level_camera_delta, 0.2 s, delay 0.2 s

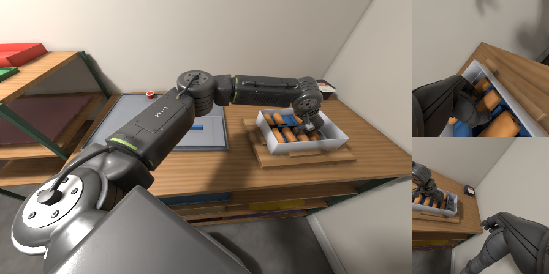R 453 74 40, 0 100 0, 54 0 84, 81, tips 13 -10 103, 18 89 104, 3 90 105, -11 90 102, -24 88 86. L 362 380 354, -1 99 14, -100 0 -8, 14, tips 13 -21 105, 13 -57 105, 6 -38 53, -8 -36 47, -19 -35 43. Base. Head 33 48. Camera 463, 0 75 66, 100 0 0

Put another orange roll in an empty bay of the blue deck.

R500500500 L500500500500500500506t500505500i500495500m500500500r500500500l500500500 B500500500
